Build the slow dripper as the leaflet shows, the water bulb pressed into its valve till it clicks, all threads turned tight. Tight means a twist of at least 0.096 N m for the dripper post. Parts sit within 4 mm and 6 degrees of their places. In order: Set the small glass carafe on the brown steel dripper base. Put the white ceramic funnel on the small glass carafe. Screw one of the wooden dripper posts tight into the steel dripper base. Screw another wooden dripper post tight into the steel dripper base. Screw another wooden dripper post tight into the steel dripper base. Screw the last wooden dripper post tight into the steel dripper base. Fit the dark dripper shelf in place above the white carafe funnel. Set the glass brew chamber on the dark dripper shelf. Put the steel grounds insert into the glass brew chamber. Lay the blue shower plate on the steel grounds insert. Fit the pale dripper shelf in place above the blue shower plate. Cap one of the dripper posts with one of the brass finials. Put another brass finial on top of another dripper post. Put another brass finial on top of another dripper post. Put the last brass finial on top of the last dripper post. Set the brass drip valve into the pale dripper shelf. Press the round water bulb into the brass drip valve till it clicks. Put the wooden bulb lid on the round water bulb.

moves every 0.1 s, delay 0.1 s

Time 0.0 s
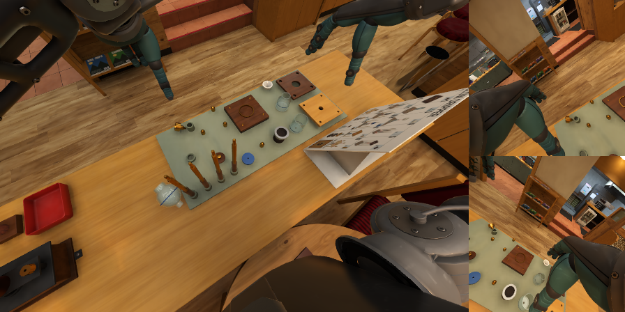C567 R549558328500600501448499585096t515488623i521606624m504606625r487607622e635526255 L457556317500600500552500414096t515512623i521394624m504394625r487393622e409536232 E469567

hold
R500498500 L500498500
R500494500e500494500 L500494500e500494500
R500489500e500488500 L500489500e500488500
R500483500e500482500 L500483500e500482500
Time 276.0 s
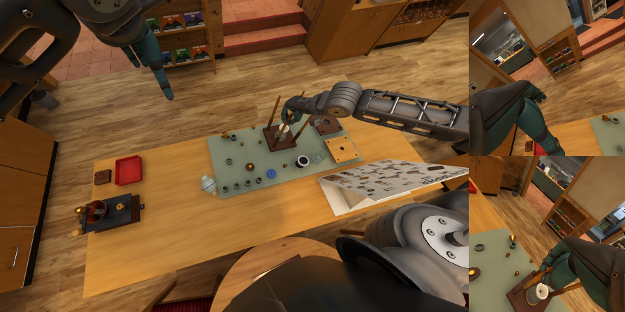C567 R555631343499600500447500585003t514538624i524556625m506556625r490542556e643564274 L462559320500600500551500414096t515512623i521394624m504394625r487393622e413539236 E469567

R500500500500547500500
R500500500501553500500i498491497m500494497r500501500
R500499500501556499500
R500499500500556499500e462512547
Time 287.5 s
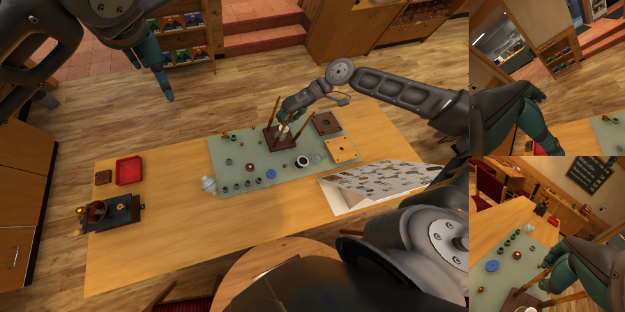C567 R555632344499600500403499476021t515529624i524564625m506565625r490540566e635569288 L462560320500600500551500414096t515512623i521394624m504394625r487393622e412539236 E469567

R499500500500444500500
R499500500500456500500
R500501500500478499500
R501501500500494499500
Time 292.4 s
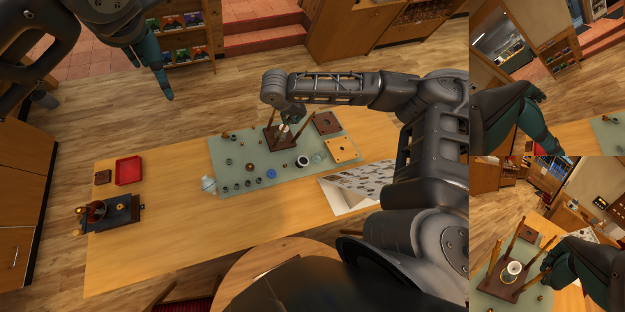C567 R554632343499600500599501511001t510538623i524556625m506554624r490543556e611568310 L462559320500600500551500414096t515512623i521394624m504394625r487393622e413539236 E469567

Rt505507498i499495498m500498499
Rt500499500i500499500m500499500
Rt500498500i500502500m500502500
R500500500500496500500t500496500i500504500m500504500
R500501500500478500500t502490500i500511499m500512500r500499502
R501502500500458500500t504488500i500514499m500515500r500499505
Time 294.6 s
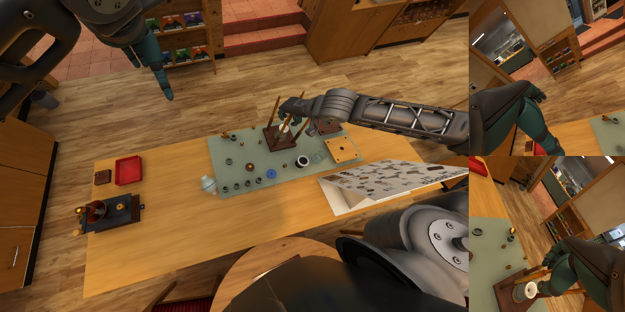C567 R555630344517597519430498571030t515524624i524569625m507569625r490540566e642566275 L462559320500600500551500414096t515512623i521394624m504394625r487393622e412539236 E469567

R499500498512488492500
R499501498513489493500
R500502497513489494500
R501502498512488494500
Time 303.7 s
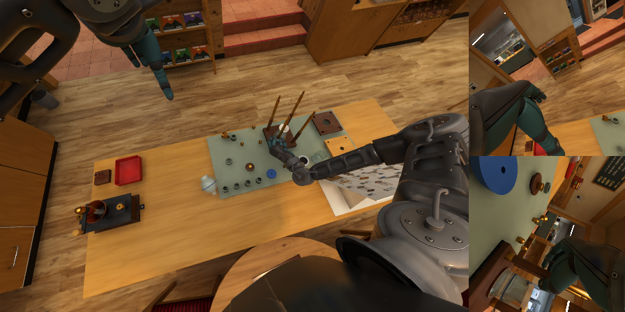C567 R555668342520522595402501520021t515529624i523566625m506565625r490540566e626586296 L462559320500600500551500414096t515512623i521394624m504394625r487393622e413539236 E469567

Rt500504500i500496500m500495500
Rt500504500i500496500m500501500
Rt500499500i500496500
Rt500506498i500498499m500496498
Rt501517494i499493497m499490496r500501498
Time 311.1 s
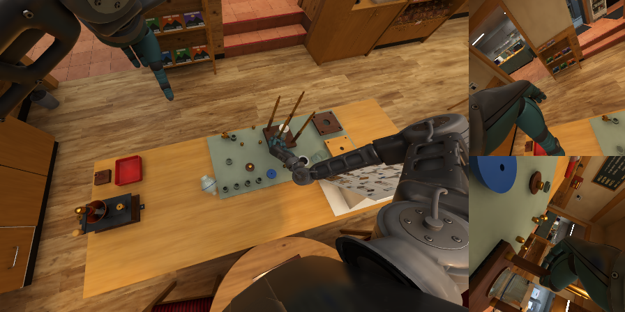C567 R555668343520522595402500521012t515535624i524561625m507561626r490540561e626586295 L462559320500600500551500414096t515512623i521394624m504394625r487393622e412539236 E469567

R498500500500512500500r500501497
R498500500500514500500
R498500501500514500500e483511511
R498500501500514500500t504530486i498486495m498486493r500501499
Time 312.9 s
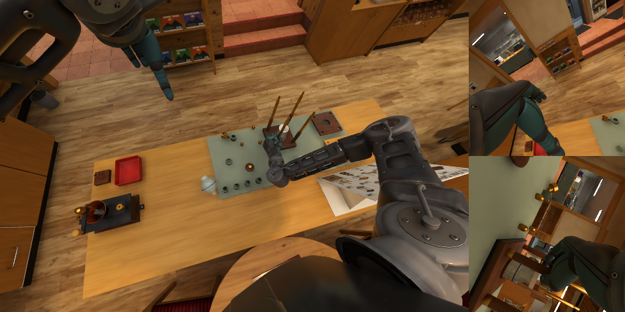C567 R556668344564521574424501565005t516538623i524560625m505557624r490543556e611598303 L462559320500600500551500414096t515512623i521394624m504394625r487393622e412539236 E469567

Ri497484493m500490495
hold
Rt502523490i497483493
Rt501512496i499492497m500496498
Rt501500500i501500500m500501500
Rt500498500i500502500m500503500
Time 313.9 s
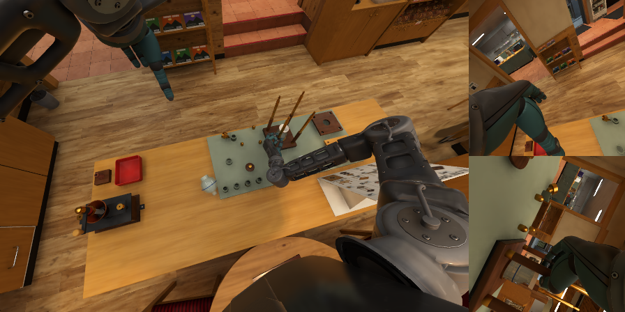C567 R555668344564522574424501565019t516532623i524567625m505564624r490542557e611598303 L462559320500600500551500414096t515512623i521394624m504394625r487393622e412539236 E469567

Rt499494501i499500500m501504501r500499506
Rt500498500i500499500m500500501r500499505
Ri500499500r500499504
Rt500501500m500499500
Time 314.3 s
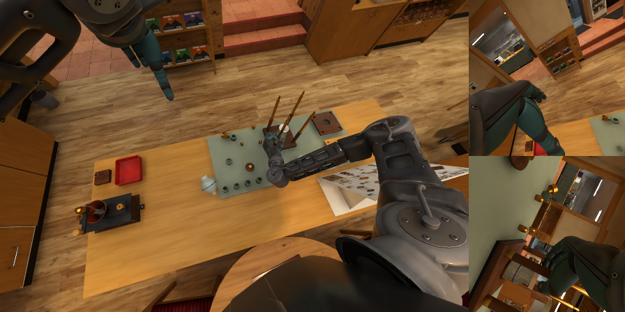C567 R555668344563522574424501565031t515524624i524570625m506570625r490541564e611598303 L462559320500600500551500414096t515512623i521394624m504394625r487393622e412539236 E469567

hold
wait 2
R499500498500496501500
R498500496499491501500
R499500496499487500500
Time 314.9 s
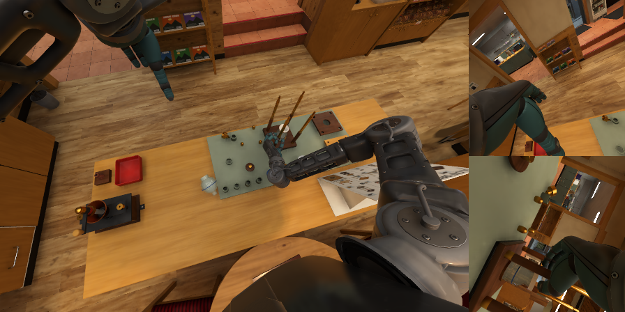C567 R554668343560522577421500562030t515525624i524569625m506570625r490540566e612598303 L462559320500600500551500414096t515512623i521394624m504394625r487393622e413539236 E469567

R500500497500484500500
R501500498500483500500
R502500498500483500500
R502500498500484501500
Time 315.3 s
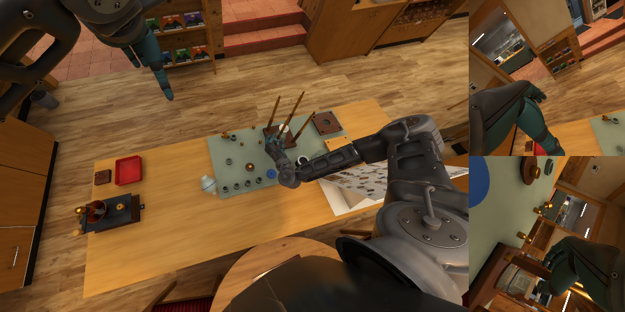C567 R554668343542522588410501543030t515525624i524569625m506570625r490540566e618593300 L462559320500600500551500414096t515512623i521394624m504394625r487393622e412539236 E469567

R502500498500484501500
R501500499500487500500
R501500499500490500500
hold
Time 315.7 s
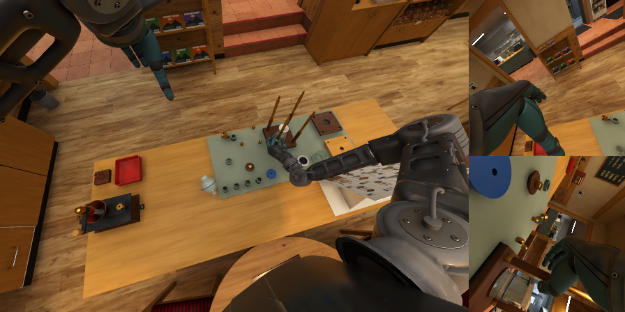C567 R554668342523523595403500523030t515525624i524569625m506570625r490540566e625587296 L462559320500600500551500414096t515512623i521394624m504394625r487393622e412539236 E469567

hold
R500500501500500500500
hold
hold
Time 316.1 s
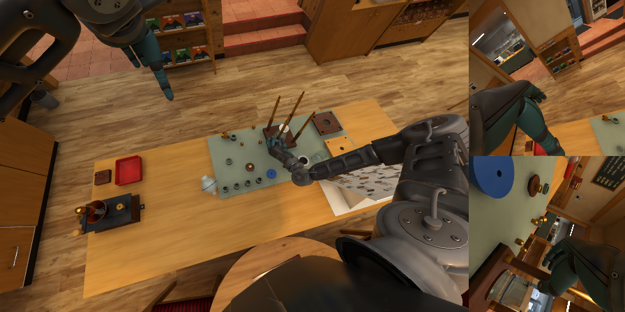C567 R554668342520523595402500520030t515525624i524569625m506570625r490540566e626586295 L462559320500600500551500414096t515512623i521394624m504394625r487393622e412539236 E469567

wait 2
Rt500504500i500496500m500495500
hold
Rt500504500i500496500m500495500
Rt500503500i500496500m500495500
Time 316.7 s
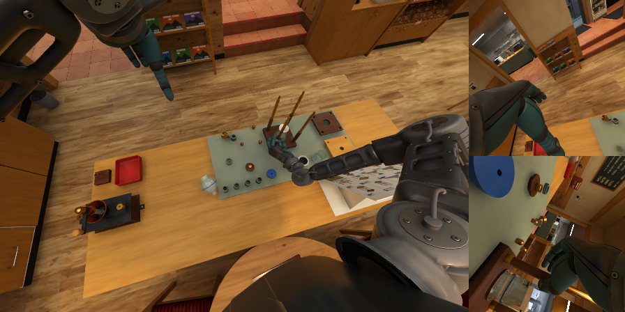C567 R554668342520523595402500520023t515528624i524566625m506565625r490540566e626586295 L462559320500600500551500414096t515512623i521394624m504394625r487393622e412539236 E469567

Rt500503500i500496500m500495500
Rt500504500i500496500m500495500
Rt500499500i500496500m500495500
Ri500496500m500499500
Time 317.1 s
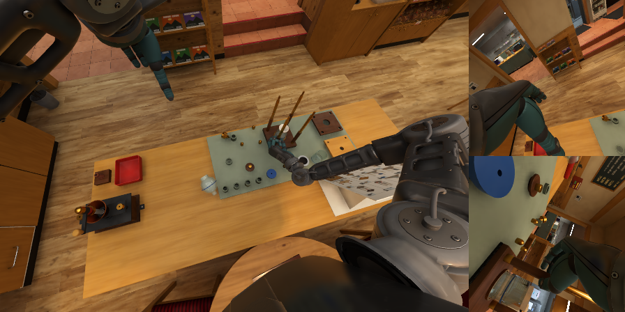C567 R554668342520523595402500520016t515530624i524561625m506560626r490540566e626586295 L462559320500600500551500414096t515512623i521394624m504394625r487393622e412539236 E469567

R500500500i500496500
Ri500496500
Rt500502500i499500500m500498499
Rt501513497i499495498m500493497r500500499
Rt502523493i498490496m499488495r500500497
Rt503529489i498486494m499485493
Rr500500497
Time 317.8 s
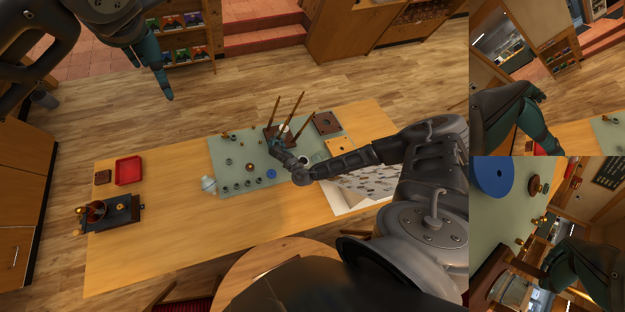C567 R554668342520523595402500520012t515531624i524557625m506558625r490540564e626586295 L462559320500600500551500414096t515512623i521394624m504394625r487393622e412539236 E469567

Rt503528488i497486494m500484492r500500497
R500500501500503500500i497487495
R499500502500508500500r500500497
R499500502500512500500
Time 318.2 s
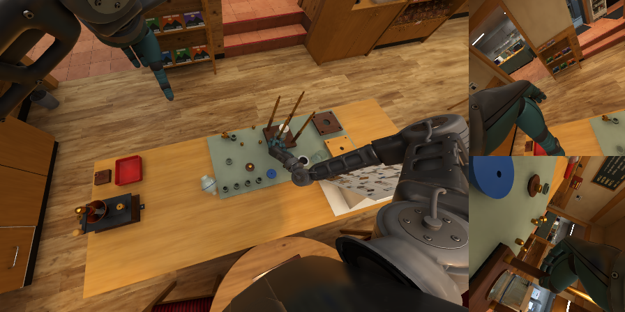C567 R554668342521523595402500521010t515532624i524556625m509557625r490540560e626587296 L462559320500600500551500414096t515512623i521394624m504394625r487393622e412539236 E469567

R499500502500514500500r500501497e484511511
R499500503500514499500t503526490i497489496m495486493
R500500506500514499500t501516495i498494498m495487494
R501499506501515499500t501514495m497491496r500501500
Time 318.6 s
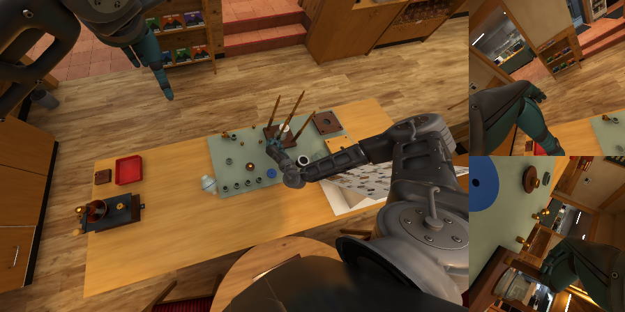C567 R553668341537524590408500538002t516537622i523552624m509557625r490541557e620591300 L461559320500600500551500414096t515512623i521394624m504394625r487393622e413539236 E469567

R501498507501515500500t501509497i500498499m500493497
R502498507501515500500t501506498i500499499m500494497r500501501
R502499507501514499500t500501500i501502501m500497499r500500502
R503499506501511499500t499500500i501503501r500499503
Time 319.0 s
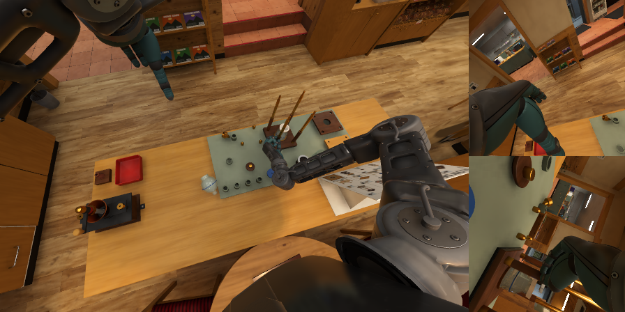C567 R552668341554524580417500556001t516538622i522551623m506556625r490542557e613596303 L462559320500600500551500414096t515512623i521394624m504394625r487393622e413539236 E469567

Rr500499503
R505499504500503500500r500499503
hold
hold
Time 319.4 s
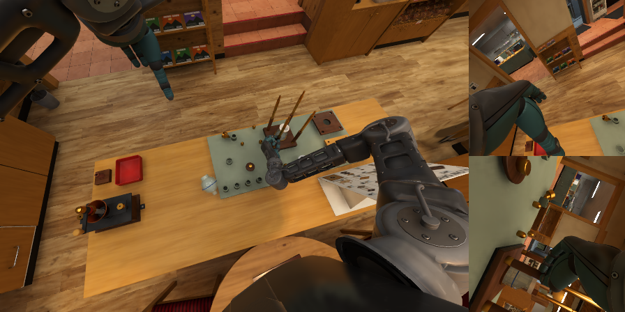C567 R552668342562524575423500564003t516537623i523554624m506557625r490541561e610599304 L462559320500600500551500414096t515512623i521394624m504394625r487393622e413539236 E469567

hold
R501499501500500500500
hold
hold
Rt500502500i500499500m500496499
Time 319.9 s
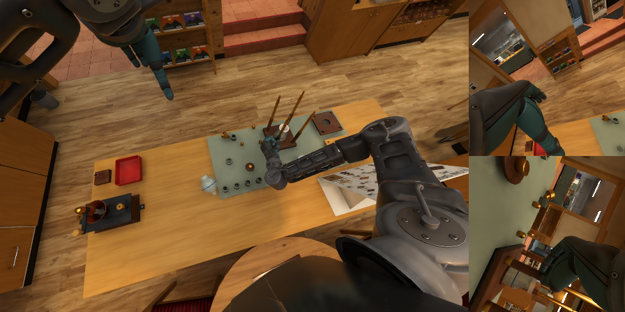C567 R552668341562524575423500564003t516537623i523554624m506556625r490541562e610599304 L461559320500600500551500414096t515512623i521394624m504394625r487393622e413539236 E469567

R501500500
hold
R501500501i500499500m500495499
Rt500502499
hold
Rt499498500i500504501m500501499r500500501
Rt499491501i500512501m500509499r500500503
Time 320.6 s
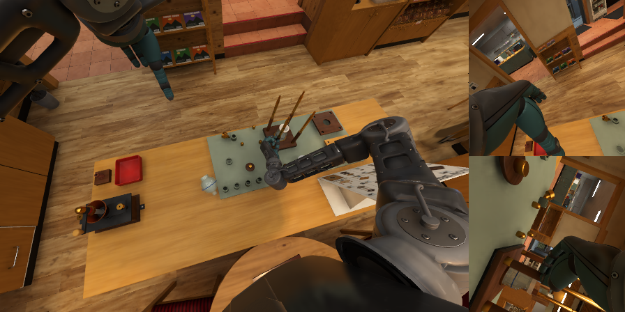C567 R551668341562524575423500564001t516537623i523553624m507555626r490541562e610599304 L462559320500600500551500414096t515512623i521394624m504394625r487393622e413539236 E469567

Rt499487502i500515501m500513500r500499504
Rt499488501i500512500m500512500
Rt500494500
Rt500498500
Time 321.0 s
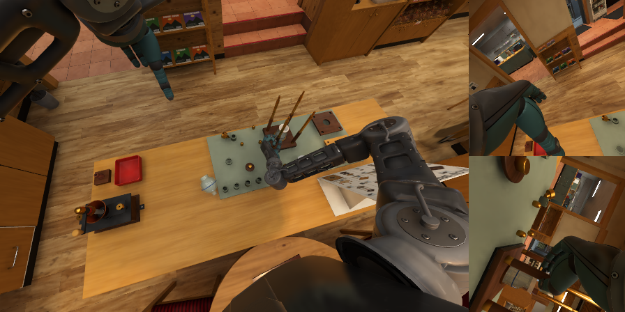C567 R552668341562524574423500564026t515526624i523567625m507567625r490540566e610599304 L462559320500600500551500414096t515512623i521394624m504394625r487393622e413539236 E469567

hold
hold
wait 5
R495500492t500493500i500508500m500507500
R491500484501501500500t500481500i500519500m500519500
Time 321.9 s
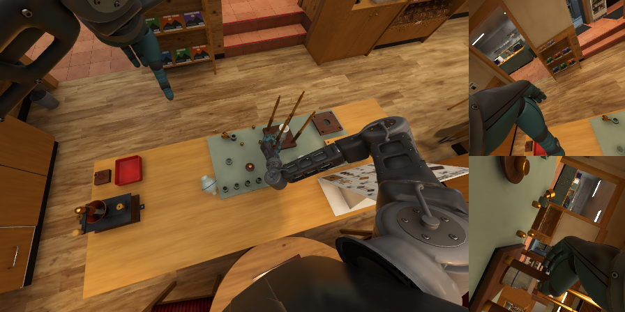C567 R552668341562524575423500564030t515524624i523569625m507570625r490540566e610599304 L462559320500600500551500414096t515512623i521394624m504394625r487393622e413539236 E469567

R495502478501503501500
R505504476501505504500
R521505472502509507500
R532507468502512509500e508508490
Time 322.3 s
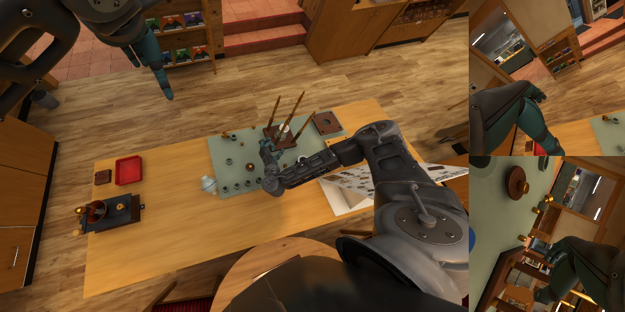C567 R551669333565524572426497567066t515506624i523587625m507588625r490540566e607603303 L462559320500600500551500414096t515512623i521394624m504394625r487393622e413539236 E469567

R533508471502512509500e511506489
R529506476502511508500e518510480
R528505479502511508500e526513470
R535504481502512509500e532508465
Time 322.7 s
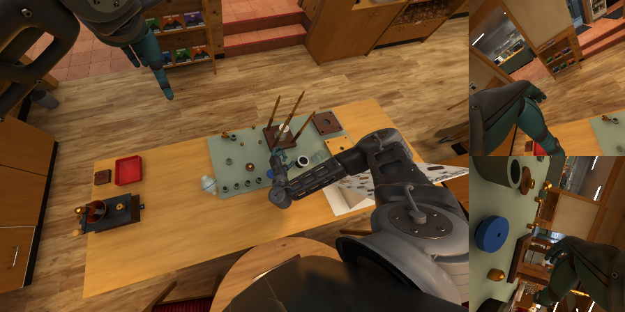C567 R563672321572531562439486578068t515505624i523588625m507589625r490540566e613607297 L462559320500600500551500414096t515512623i521394624m504394625r487393622e413539236 E469567

R542502486503514511500e533499467
R545499494503515511500e529488477
R546497500502515511500
R547494508503514511500
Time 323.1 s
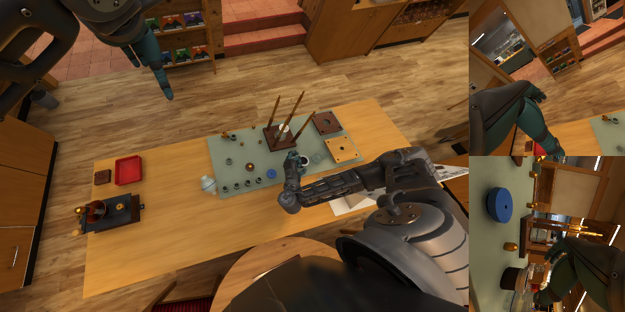C567 R580673314577541548458475588068t515505624i523588625m507589625r490540566e625607284 L462559320500600500550500414096t515512623i521394624m504394625r487393622e412539236 E469567

R548492514503515512500
R548492516502515512500
R549492516502515512500
R549491516503515511500
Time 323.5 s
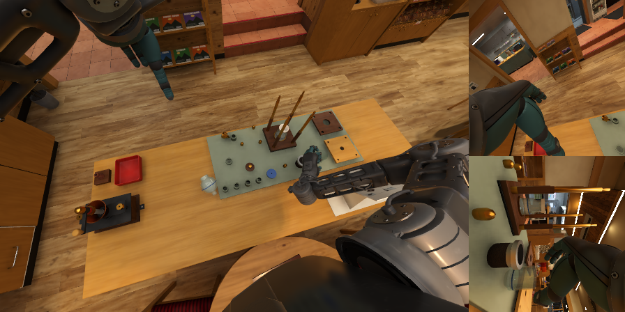C567 R600671318578553533483467593068t515505624i523588625m507589625r490540566e633591284 L462559320500600500551500414096t515512623i521394624m504394625r487393622e412539236 E469567

R549491516503515511500
R548491517502515512500
R548491517502515512500
R544491518503515512500
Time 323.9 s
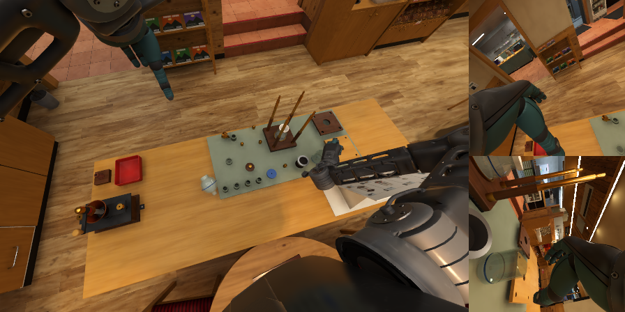C567 R621668324574565519510463592068t515505624i523588625m507589625r490540566e637572285 L462559320500600500551500414096t515512623i521394624m504394625r487393622e412539236 E469567

R539493520503515512500
R532495523502515511500
R526497525502515511500
R518499528503515512500
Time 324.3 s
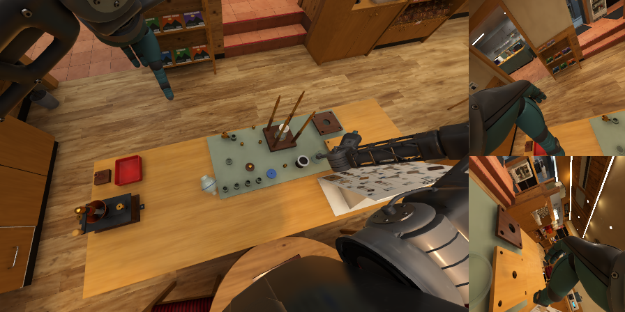C567 R638665332564577506536463586068t515505624i523588625m507589625r490540566e637559284 L462559320500600500551500414096t515512623i521394624m504394625r487393622e412539236 E469567

R512500530503515512500
R505502533502514512500
R498504536502514511500
R491506538503515511500
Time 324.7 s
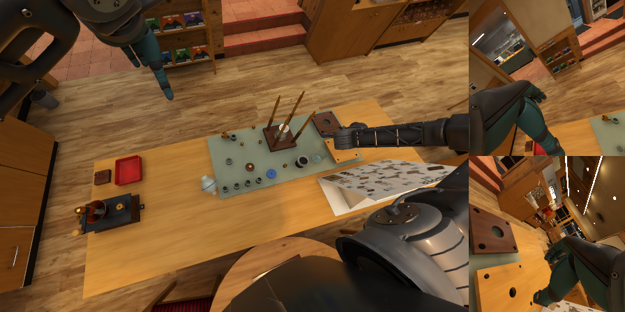C567 R643665345550587497560469574068t515505624i523588625m507589625r490540566e637559284 L462559320500600500551500414096t515512623i521394624m504394625r487393622e413539236 E469567

R485507540503515512500
R482508542503514512500
R480508543503514511500
R480509542503515511500
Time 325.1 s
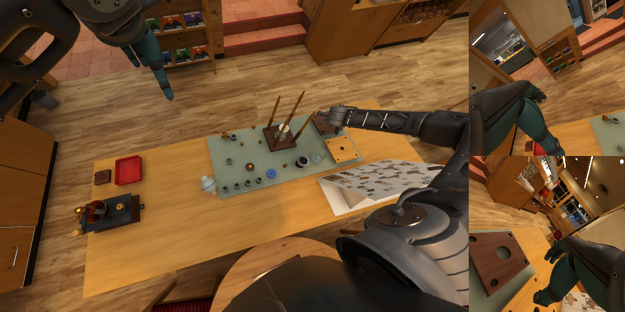C567 R637668362532594491579478557068t515505624i523588625m507589625r490540566e635573287 L462559320500600500551500414096t515512623i521394624m504394625r487393622e413539236 E469567

R480511540503515512500
R484517534503514511500
R489523525503514511500e473529515
R495525513502512509500e478520512
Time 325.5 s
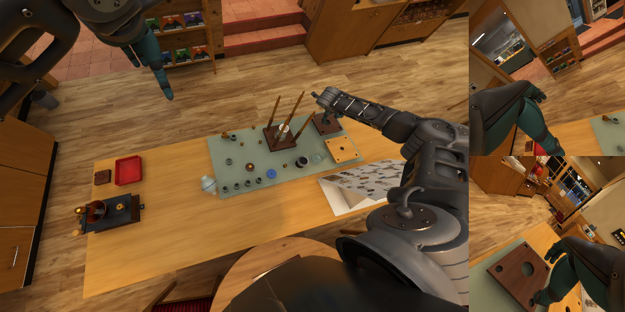C567 R629673378513599490592492537068t515505624i523588625m507589625r490540566e625591294 L462559320500600500551500414096t515512623i521394624m504394625r487393622e413539236 E469567

R499522506502508506500
R501514501501504503500
hold
hold
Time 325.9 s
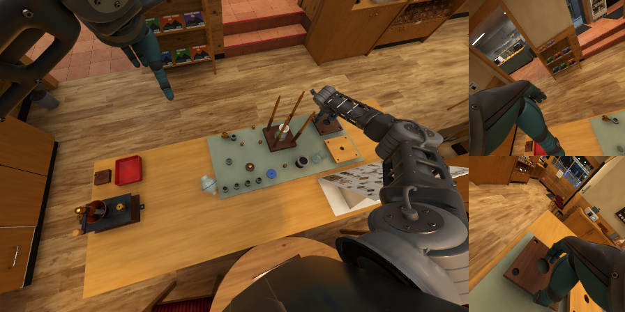C567 R627683382502600491597501525068t515505624i523588625m507589625r490540566e618597298 L462559320500600500551500414096t515512623i521394624m504394625r487393622e413539236 E469567

hold
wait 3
R499501500501500500500
R498503499
R498504499
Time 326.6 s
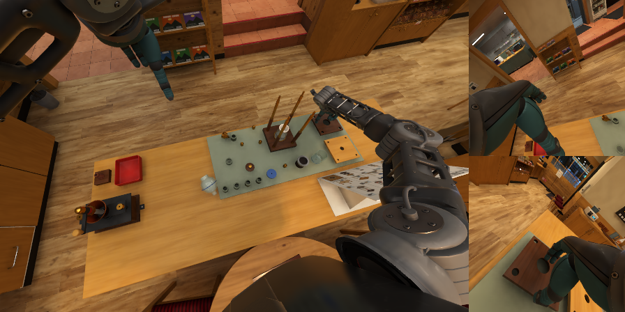C567 R627683382502600492597501525068t515505624i523588625m507589625r490540566e619597298 L462559320500600500551500414096t515512623i521394624m504394625r487393622e413539236 E469567

R498504499
R498504499501500500500
R498505498
R499505499
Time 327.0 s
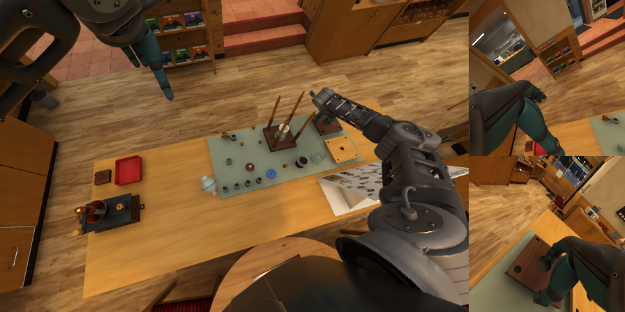C567 R626684382502600493597500525068t515505624i523588625m507589625r490540566e618598298 L462559320500600500551500414096t515512623i521394624m504394625r487393622e413539236 E469567

R499505500
R499505500
R500505500
R500505500
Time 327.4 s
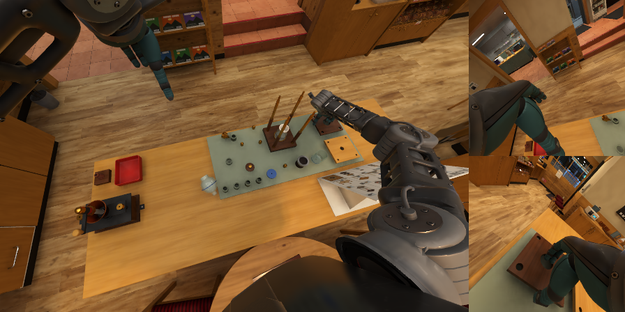C567 R626686381502600493597500525068t515505624i523588625m507589625r490540566e618599298 L462559320500600500551500414096t515512623i521394624m504394625r487393622e413539236 E469567

R500505500
R500505500
R500505500
R500505500
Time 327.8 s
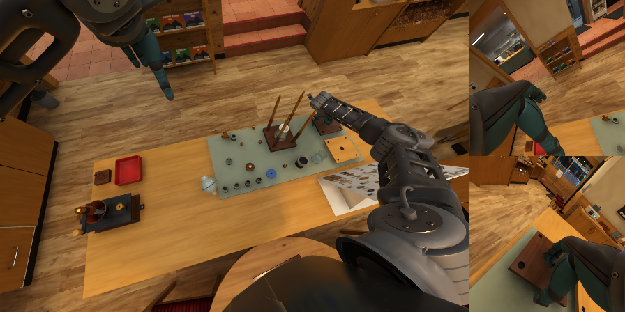C567 R626689381502600493597500525068t515505624i523588625m507589625r490540566e617601298 L462559320500600500551500414096t515512623i521394624m504394625r487393622e413539236 E469567

R500505500
R500504500
hold
hold
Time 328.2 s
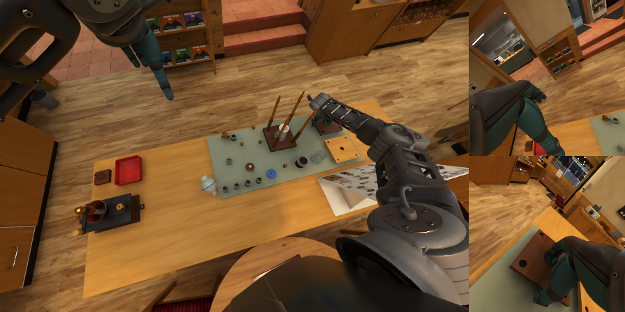C567 R626691381502600493597500525068t515505624i523588625m507589625r490540566e616602298 L462559320500600500551500414096t515512623i521394624m504394625r487393622e413539236 E469567

R500500500
hold
Rt500506500i500494500m500495500
hold
Rt500506500i500494500m500495500
Rt500505500i500495500m500495500
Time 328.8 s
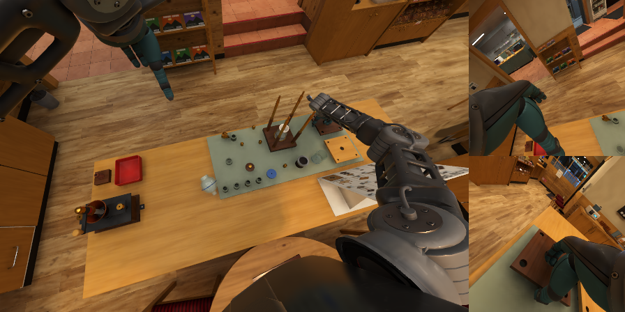C567 R626691381502600493597500525058t515510624i523583625m507584625r490540566e615602298 L462559320500600500551500414096t515512623i521394624m504394625r487393622e413539236 E469567

Rt500504500i500495500m500495500
Rt500504500i500495500m500495500
Rt500504500i500495500m500495500
Rt500504500i500496500m500495500
